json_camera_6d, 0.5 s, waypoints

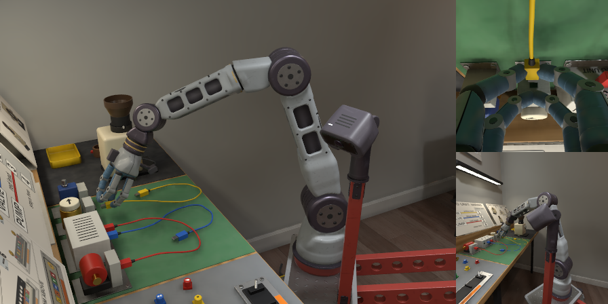R -328 126 1259, -49 87 12, 45 37 -81, 10, tips 19 -12 145, 18 14 145, -18 6 146, -18 -3 146. Base. Camera 698, -1 -91 -42
{"arm": {"position": [-0.328, 0.126, 1.259], "rotation": [0.748, 0.341, 0.569, 0.452, 0.365, -0.814], "gripper": 0.010, "thumb": [0.019, -0.012, 0.145], "index": [0.018, 0.014, 0.145], "middle": [-0.018, 0.006, 0.146], "ring": [-0.018, -0.003, 0.146]}, "base": [0.000, 0.000, 0.000]}

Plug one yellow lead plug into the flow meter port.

{"arm": {"position": [-0.331, 0.130, 1.259], "rotation": [0.745, 0.346, 0.570, 0.452, 0.366, -0.813], "gripper": 0.000, "thumb": [0.019, 0.016, 0.129], "index": [0.018, -0.026, 0.119], "middle": [-0.018, 0.009, 0.144], "ring": [-0.018, -0.005, 0.144]}, "base": [0.000, 0.000, 0.000]}
